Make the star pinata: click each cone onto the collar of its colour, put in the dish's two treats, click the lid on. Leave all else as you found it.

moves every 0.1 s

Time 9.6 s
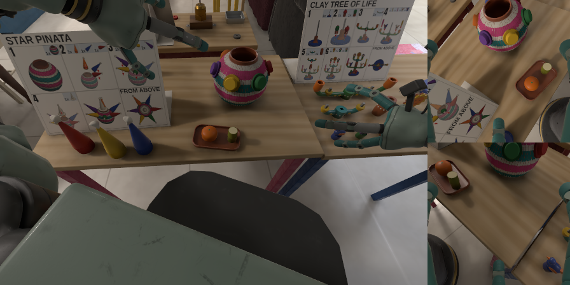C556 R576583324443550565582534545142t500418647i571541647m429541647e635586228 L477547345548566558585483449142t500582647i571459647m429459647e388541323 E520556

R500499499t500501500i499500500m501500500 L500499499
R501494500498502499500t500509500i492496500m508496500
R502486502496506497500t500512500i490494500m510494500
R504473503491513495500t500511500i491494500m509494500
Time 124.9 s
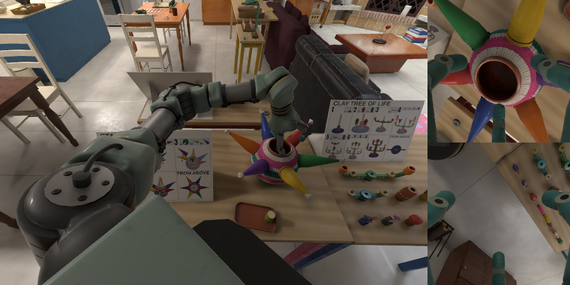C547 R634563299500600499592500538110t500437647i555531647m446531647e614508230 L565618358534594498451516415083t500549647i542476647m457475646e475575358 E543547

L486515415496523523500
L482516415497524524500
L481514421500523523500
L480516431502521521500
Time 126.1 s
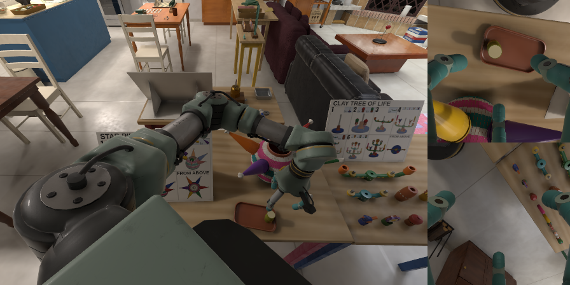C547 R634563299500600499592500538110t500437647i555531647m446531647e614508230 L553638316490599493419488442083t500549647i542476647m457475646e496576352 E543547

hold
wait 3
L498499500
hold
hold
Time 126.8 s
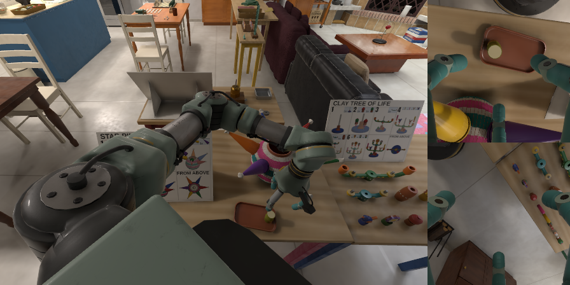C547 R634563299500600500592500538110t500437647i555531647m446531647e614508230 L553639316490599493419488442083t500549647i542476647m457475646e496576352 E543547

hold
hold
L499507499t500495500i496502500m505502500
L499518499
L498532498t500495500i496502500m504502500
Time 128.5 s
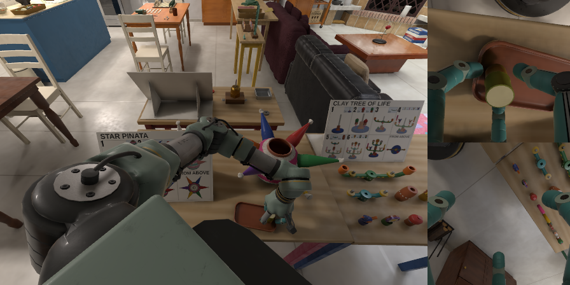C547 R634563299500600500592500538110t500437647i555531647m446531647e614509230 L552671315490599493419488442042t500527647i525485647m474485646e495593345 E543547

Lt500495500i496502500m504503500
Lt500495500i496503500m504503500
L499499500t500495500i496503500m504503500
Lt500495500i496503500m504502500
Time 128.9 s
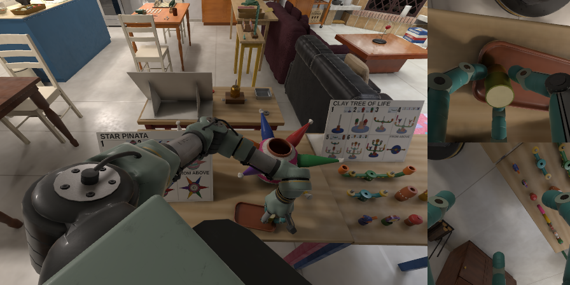C547 R634563299500600500592500538110t500437647i555531647m446531647e614509230 L552671315490599493419488442030t500521647i521488647m478488647e495593345 E543547

Lt500495500i495502500m504502500
Lt500498499i497501499m502501499
Lt500495497i493504496m506504497
Lt500492496i490506494m510506495
Li489506495m511506495
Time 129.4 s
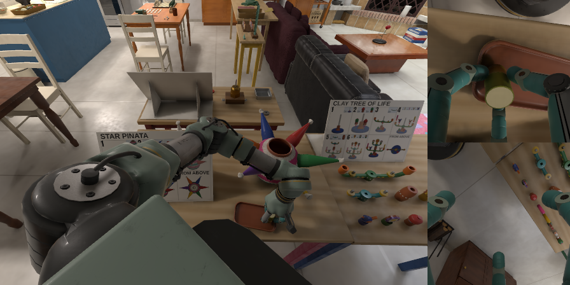C547 R634563299500600500592500538110t500437647i555531647m446531647e614509231 L552671315490599493419488442027t500519646i519489646m479488646e495593345 E543547

hold
hold
L499488499
L499477499
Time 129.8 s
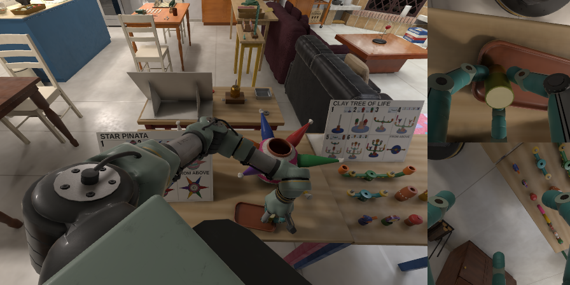C547 R634563299500600500592500538110t500437647i555531647m446531647e614509230 L552671315490599493419488442027t500519646i519489646m479488646e495593345 E543547

L500462500
L499452503500499499500e499476512
L499446513500495498500
L499443525499489497500
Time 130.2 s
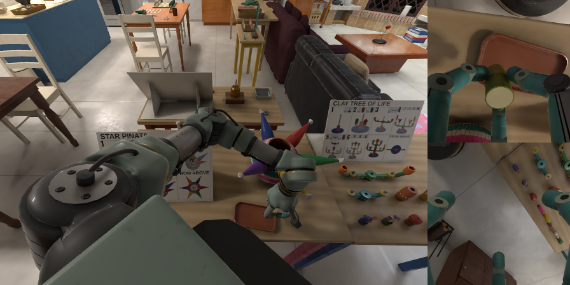C547 R634563299500600500592500538110t500437647i555531647m446531647e614509231 L552659316491599493420489441027t500519646i519489646m479488646e494586349 E543547

L501442542499482495500
L504441555499476493500
L509443565501472490500
L515446570503470487500
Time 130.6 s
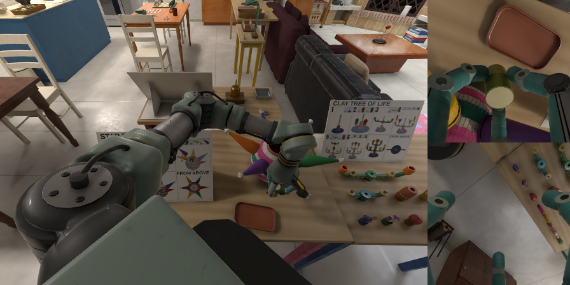C547 R634563299500600500592500538110t500437647i555531647m446531647e614509230 L553642330499600491434493426027t500519646i519489646m479488646e487576355 E543547

L520449573505470485500e479482510
L522452573506471484500
L521456569507472484500
L518461564507474485500
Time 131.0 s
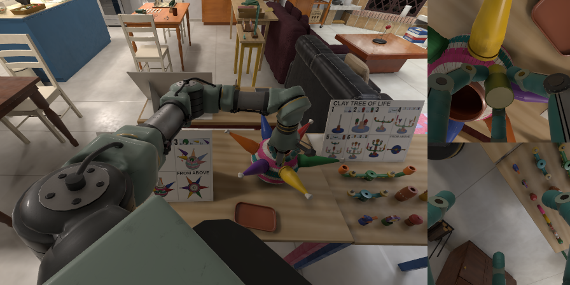C547 R634563299500600500592500538110t500437647i555531647m446531647e614508230 L561627352516599498459505409027t500519646i519489646m479488646e481570358 E543547

L514470555506478488500
L510482545505482490500
L507500532504487493500
L504515522503491495500
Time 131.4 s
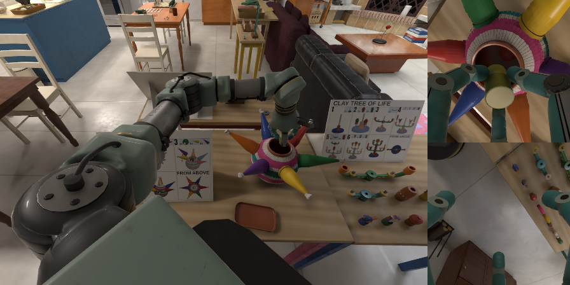C547 R634563299500600500592500538110t500437647i555531647m446531647e614508230 L565620368527596508480514403027t500519646i519489646m479488646e479569358 E543547

L502523513502494497500
L501523507
L500521502
L500517500
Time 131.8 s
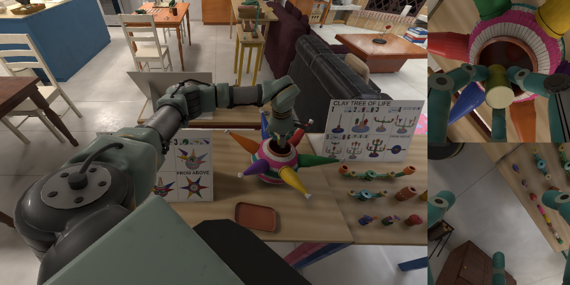C547 R634563298500600499592500538110t500437647i555531647m446531647e614508230 L566627372529595511486516402027t500519646i519489646m479488646e478573357 E543547

hold
L499506499
hold
hold
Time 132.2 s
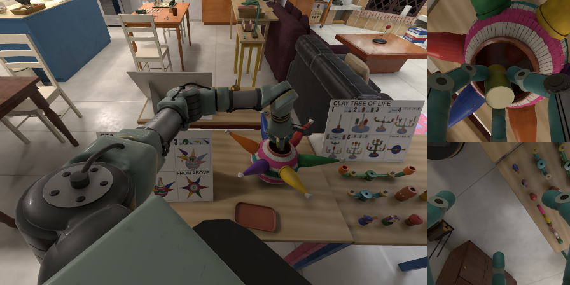C547 R634563298500600499592500538110t500437647i555531647m446531647e614508230 L566631372529595511486516402027t500519646i519489646m479488646e478575357 E543547

hold
hold
hold
L500498499
L500498498
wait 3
Li490506496m510507496
hold
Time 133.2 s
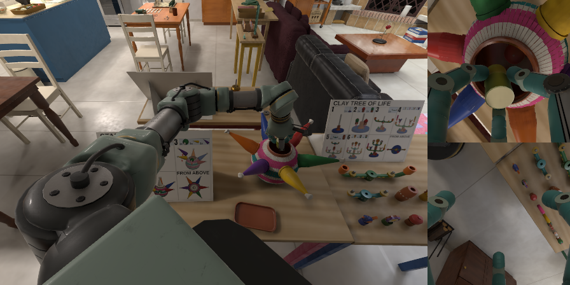C547 R634563298500600499592500538110t500437647i555531647m446531647e614508230 L566631372529595511486516402027t500519646i519489646m479489646e478575357 E543547

hold
L499497499t500496498i495503498m505503498
Lt500499500i500500499m500499500
L499496499t500501500i501499500m499499500
L499495499t500503500i502499500m498499500
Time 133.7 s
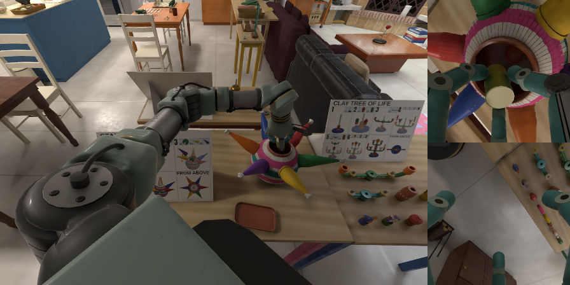C547 R634563298500600499592500538110t500437647i555531647m446531647e614508230 L566630372529595511486516402030t500521647i520488646m478487647e478575357 E543547

L500488499t500504500i503498500m497498500
L500480499t500510500i507496500m493496500e504493501
L499470499t500517500i514492500m487492500e504488502
L497463500499499500500t500523500i519489500m481489500
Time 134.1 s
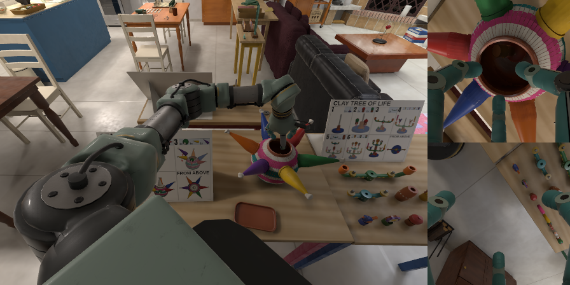C547 R634563298500600499592500538110t500437647i555531647m446531647e614508230 L566625372529595511486516402054t500535647i530483647m469482647e478573357 E543547

L488465504498494499500t500519500i517490500m484491500
L477471509496489499500m491495500
L460482517494481498500t500505500
L446489525491474497500m499499500
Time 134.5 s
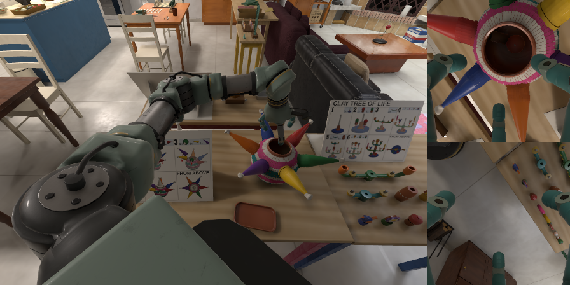C547 R634563298500600500592500538110t500437647i555531647m446531647e614509230 L559617375529595511498512401083t500550647i543475647m457475647e474569359 E543547

L433495531490468497500
L425498535489463497500
L420500535489461497500e439504496
L418500535490459498500e441504493
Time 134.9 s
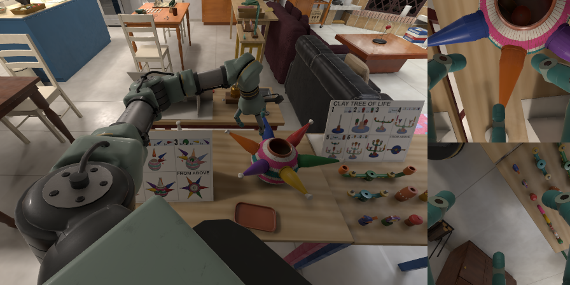C547 R634563298500600499592500538110t500437647i555531647m446531647e615509230 L537617386528595511535500406084t500550647i544475646m457475647e456569359 E543547

L417499533492459499500
L416499532493458499500
L416498531495457499500
L415498529496457499500
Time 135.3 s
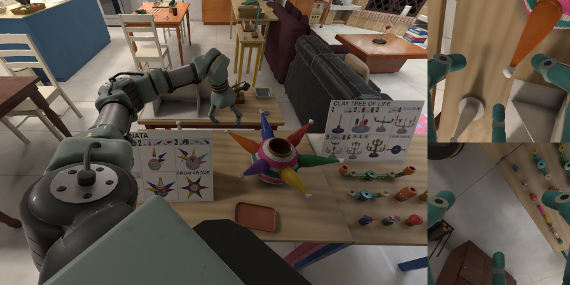C547 R634563299500600499592500538110t500437647i555531647m446531647e615509230 L512617396524596515572493431084t500550647i544475646m457475647e437568356 E543547

L415496527497456499500
L415496526497455499500
L414495524498453498500
L415495522499451497500
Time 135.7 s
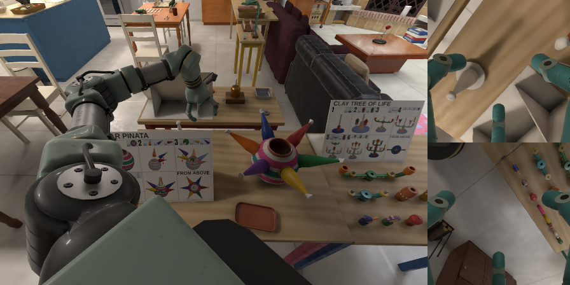C547 R634563299500600499592500538110t500437647i555531647m446531647e615509230 L486616405517596521595490472084t500550647i544475646m457475647e422565351 E543547

L417496519501451497500
L423500516502453497500
L436510512502460497500
L450520509502469497500
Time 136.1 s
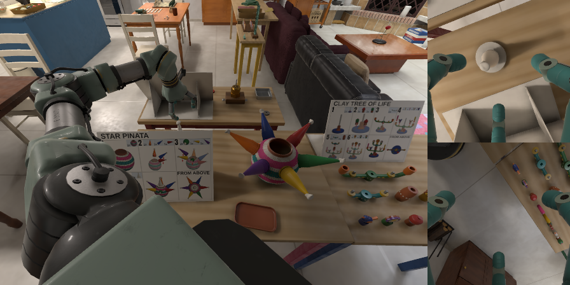C547 R634563299500600500592500538110t500437647i555531647m446531647e615509230 L464617411508596528597486518084t500550647i544475646m457475647e410560344 E543547

L467528506502479498500
L480530503501487499500
L490523501
L495513499
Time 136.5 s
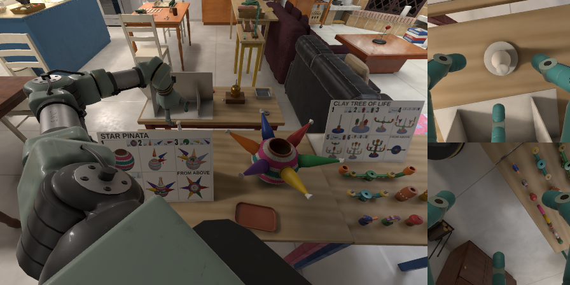C547 R634563299500600499592500538110t500437647i555531647m446531647e615509230 L457626412505595530593485532084t500550647i544475646m456475647e407559342 E543547

hold
hold
hold
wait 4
L501498499
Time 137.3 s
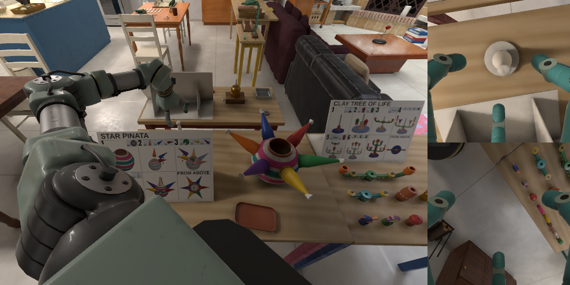C547 R634563299500600499592500538110t500437647i555531647m446531647e615509230 L457627412505595530593485533084t500550647i544475646m456475647e407560342 E543547

hold
hold
hold
L501507498t500496500i496502500m503502500
L501517498t500495500m504502500
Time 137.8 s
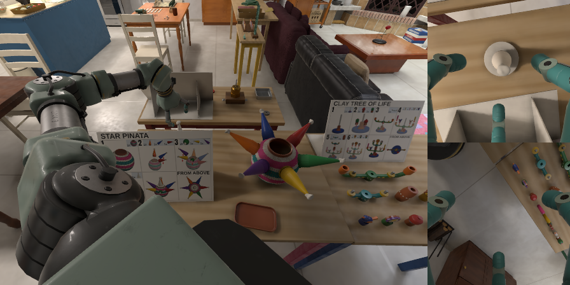C547 R634563299500600499592500538110t500437647i555531647m446531647e615509230 L457627413505595530593485533083t500550647i543475646m457475647e407560342 E543547

L501531498t500495500i496502500m504502500
L502541498t500495500i496503500m504502500
L502549498t500495500i496503500m504503500
L502553498501500499500t500495500i496503500m504503500
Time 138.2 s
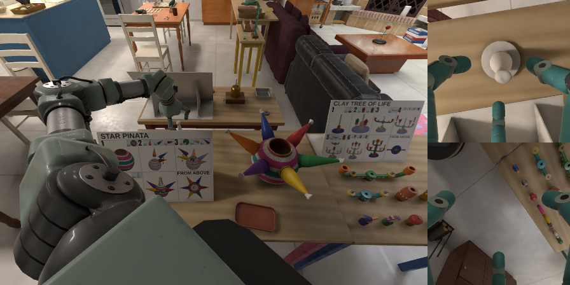C547 R634563299500600499592500538110t500437647i555531647m446531647e615509230 L457638413505595530593485533071t500543647i538478647m462478647e409564343 E543547

L502553498t500495500i496502500m504503500
L502550497t500495500i496502500m505502500
L502541497t500494500i496502500m505502500
L501531497t500494500i496502500m505503500
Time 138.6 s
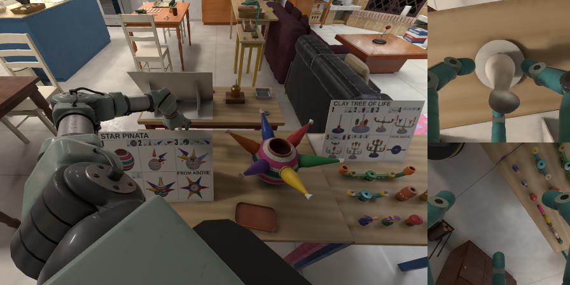C547 R634563299500600499592500538110t500437647i555531647m446531647e615509230 L458654412506595530593484533060t500537647i534481647m467481647e412572344 E543547

L501518498t500494500i496502500m505503500
Lt500494500i496502500m505503500
Lt500494500i496502500m505503500
Lt500494500i496502500m505503500
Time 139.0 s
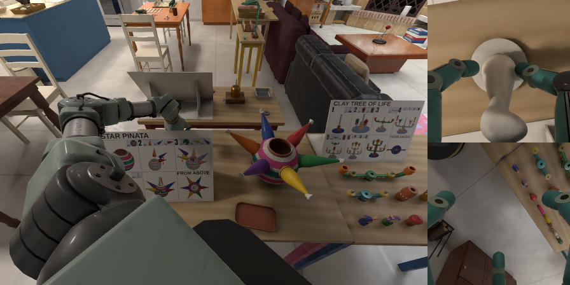C547 R634563299500600499592500538110t500437647i555531647m446531647e615509230 L458659412506595531593484533047t500529647i529483647m472484647e414574344 E543547

Lt500494500i496502500m505503500
Lt500494500i496503500m505503500
Lt500497500i496503500m505503500
Lt500500499i496503500m501501499
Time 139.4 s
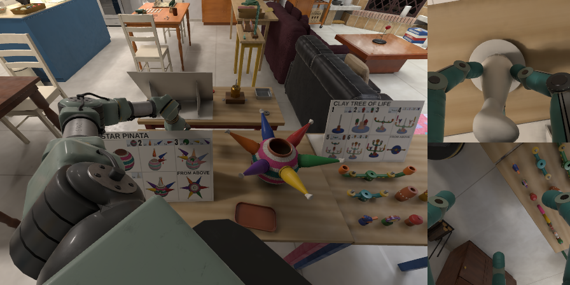C547 R634563299500600499592500538110t500437647i555531647m446531647e615509230 L458659412506595531593484533037t500524647i525486647m477487648e414574344 E543547

Lt500489495i488507495m513508494
Lt500478490i475514487m525515486
Lt500477489i474514485m527515484
Lt500479490i477513487m525514486
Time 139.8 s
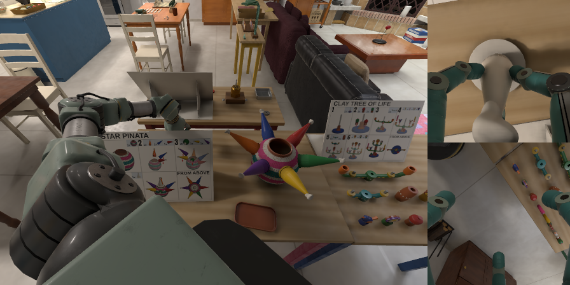C547 R634563299500600499592500538110t500437647i555531647m446531647e615509230 L458659412506595531593484533034t500522646i524486646m478487646e414574344 E543547

Lt500480491m525515486
Lt500481491
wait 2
L500488499
L500476499
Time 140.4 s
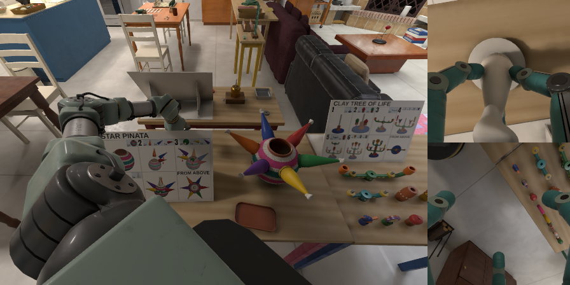C547 R634563299500600499592500538110t500437647i555531647m446531647e615509230 L458658412506595530593484533033t500522646i523486646m479488646e414574344 E543547

L500461499
L503451498500501500500
L515445496498503499500
L528442495497506497500
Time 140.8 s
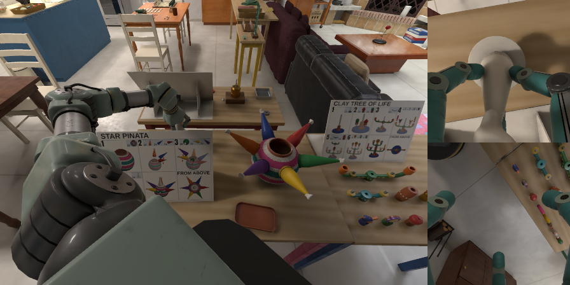C547 R634563299500600499592500538110t500437647i555531647m446531647e615509230 L460644412506595530594484531033t500522646i523486646m479488646e411568344 E543547

L544440493495510496500
L556438491494513495500
L565437488494515494500i477515487
L570437486495517493500
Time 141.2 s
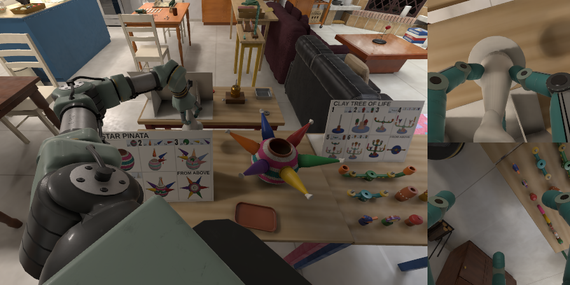C547 R634563299500600499592500538110t500437647i555531647m446531647e615509230 L477627410515596523596480520033t500522646i523486646m479488646e415566347 E543547

L573440483496518493500
L576443480496519493500
L578447477498520494500
L580452474499521495500
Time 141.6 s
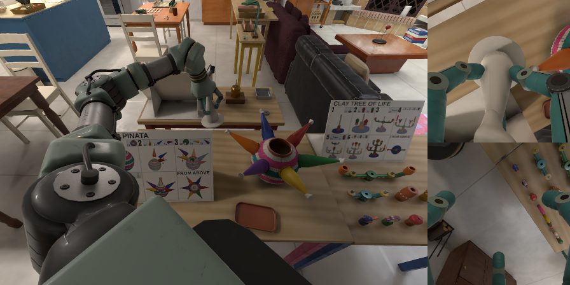C547 R634563299500600499592500538110t500437647i555531647m446531647e615509230 L500610404525595516597474502033t500522646i523486646m479488646e427565353 E543547

L582458471500522496500
L583464468501523498500
L585471464502524499500
L585478461503525501500
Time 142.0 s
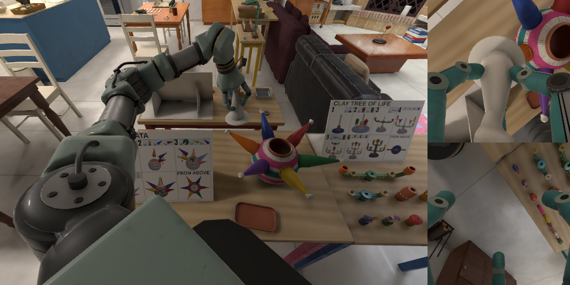C547 R634563299500600499592500538110t500437647i555531647m446531647e615509230 L525600394530595509594472478033t500522646i523486646m479488646e443563359 E543547

L586484458504526503500
L585489456505527506500
L581495455506526509500i478516487
L575502456507525510500
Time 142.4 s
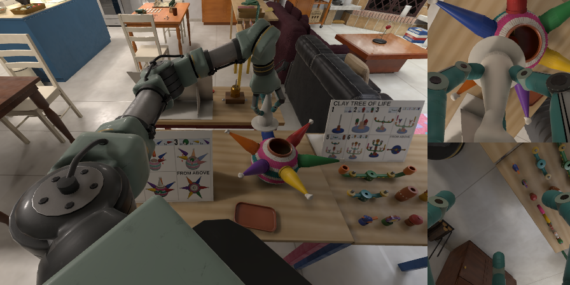C547 R634563299500600499592500538110t500437647i555531647m446531647e614508230 L550597382526596506585480452033t500522646i524486646m479488646e466560361 E543547

L562514462506521509500
L547525469505517508500e556506490
L530532479503511505500e539515491
L517532488e524519493
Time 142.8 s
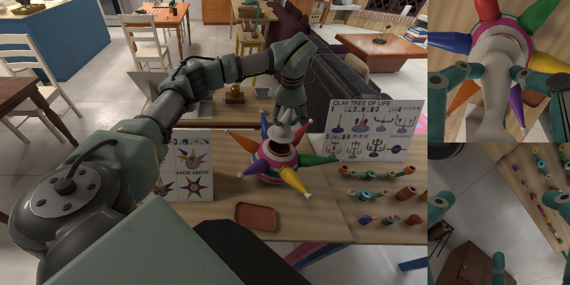C547 R634563298500600500592500538110t500437647i555531647m446531647e614508230 L564604373519598507577489437033t500522646i524487646m479488646e483559359 E543547

L507523494501503501500e513516495
hold
hold
hold
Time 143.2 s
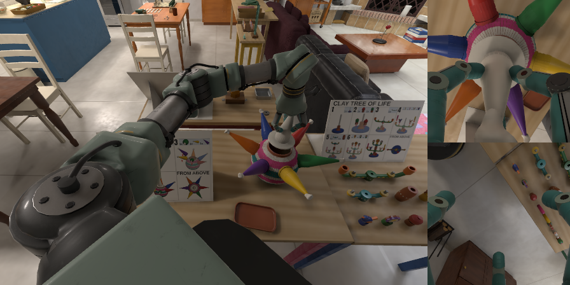C547 R634563298500600499592500538110t500437647i555531647m446531647e614508230 L566610372519598507576490436033t500522646i524487646m479488646e486563358 E543547

hold
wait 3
L498499499
hold
hold
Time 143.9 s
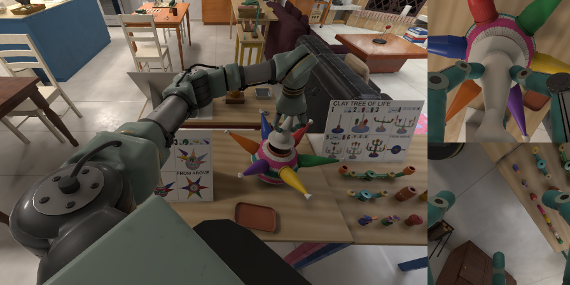C547 R634563298500600499592500538110t500437647i555531647m446531647e614508230 L566610372519598507576490436033t500522646i524487646m479488646e485563358 E543547

hold
hold
L500503497500500499500
L500509495500500498500
L500514495
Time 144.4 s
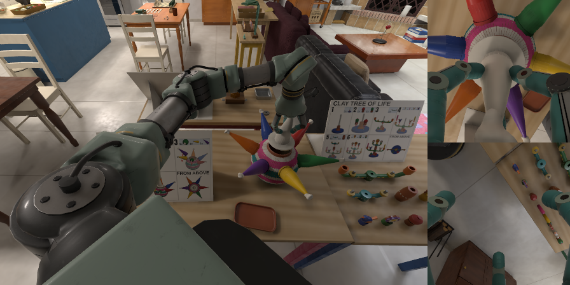C547 R634563298500600500592500538110t500437647i555531647m446531647e614508230 L566611371520598507576489436033t500522646i524487646m479488646e485564358 E543547

L500516496500500498500
L499515498
L499515498
L499513499i477515487m522514487
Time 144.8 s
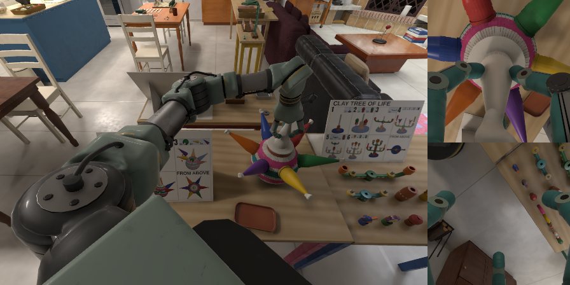C547 R634563298500600499592500538110t500437647i555531647m446531647e614508230 L566617371521597507576488436033t500522646i524487646m479488646e484568357 E543547

L499512499
L499512499
L499512499t500479490i475516485m523514486
L499512499t500477489i472518483m526516484
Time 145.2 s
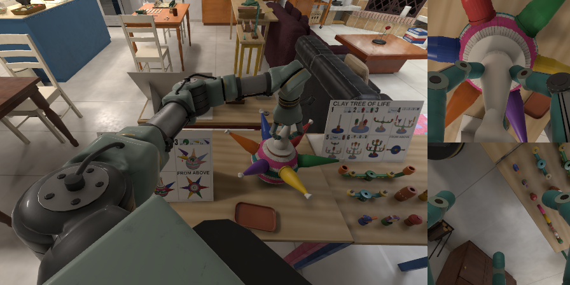C547 R634563299500600500592500538110t500437647i555531647m446531647e615509231 L566618372522597507576488436032t500522646i524487646m480488645e484569358 E543547

Lt500474487i469519480m528518482
Lt500473485i467518479m531518479
hold
hold
Lt500479490i474514486m524514486
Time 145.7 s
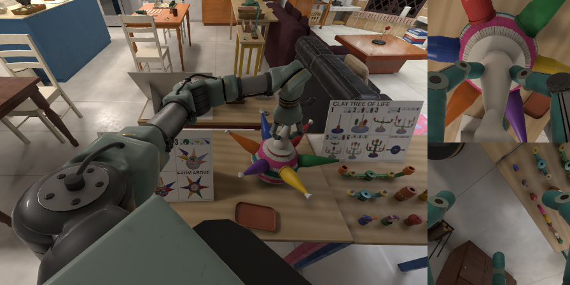C547 R634563299500600500592500538110t500437647i555531647m446531647e615509232 L567618372521597507576488436032t500522646i525487646m480488645e485569358 E543547

L499508499t500493497i490505496m509505496
L499501499t500501500i501500500m499500500
L499490499t500502500i501499500m498499500
L499471499t500503500i502499500m497499500
L499452499t500504500i503498500m497498500
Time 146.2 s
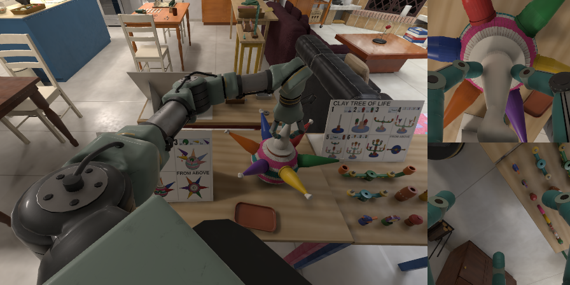C547 R634563299500600499592501538110t500437647i555531647m446531647e614509230 L566615371521598507576488436038t500525646i527485646m478487645e484568357 E543547

L497436498t500514500i510494500m489494501
L494432498501499499500t500521500i517490500m483490501e503464503
L483434499501498497500t500518500i513492500m484491501e488468505
L470440501502497494500i507495500e471476507
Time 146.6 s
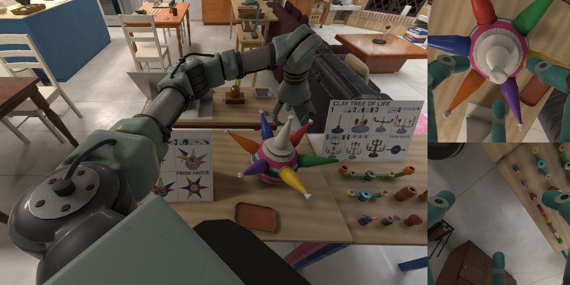C547 R634563298500600500592500538110t500437647i555531647m446531647e614508230 L564596371523597508576487437075t500546646i541477646m462478647e483557359 E543547

Re499505506 L452447503502495490500e447486509
L437452505503494487500
L426455505504492485500
L421458503505491485500
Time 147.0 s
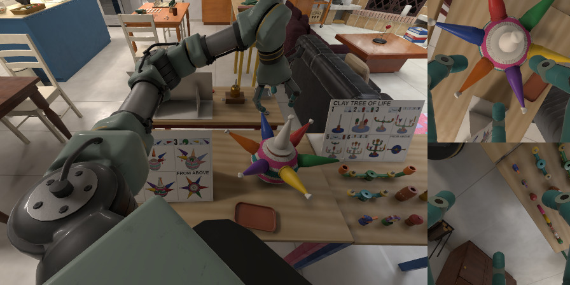C547 R634563298500600499592500538110t500437647i555531647m446531647e614508230 L546581373535593513578479441079t500547646i542476646m459476647e464553361 E543547

L419459501506489487500
L419460499507488488500
L420461497508487489500
L420462495509486489500
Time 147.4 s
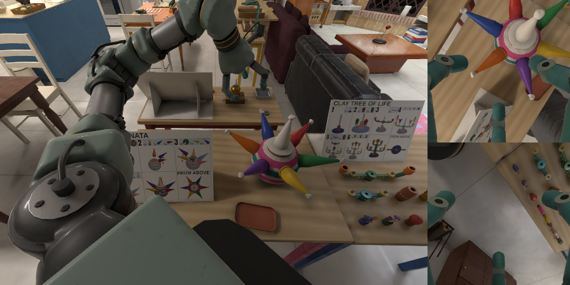C547 R634563299500600499592500538110t500437647i555531647m446531647e615509230 L523569374545586525582472449079t500547646i542476646m459476647e438552358 E543547

L420462492511484489500
L422463490511483489500
L428466488511483490500
L437470489510485491500
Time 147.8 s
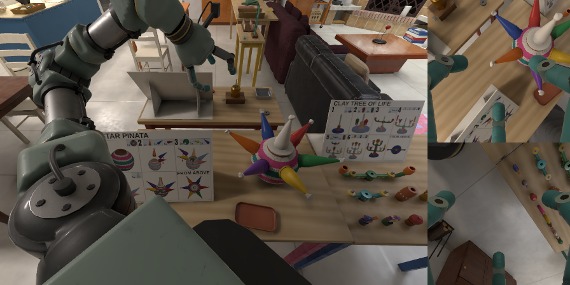C547 R634563299500600499592500538110t500437647i555531647m446531647e615509231 L500558373549577542586467460079t500547646i542476646m459476647e413549347 E543547

L451476490508488492500
L464482492506491494500
L478489494504494496500
hold
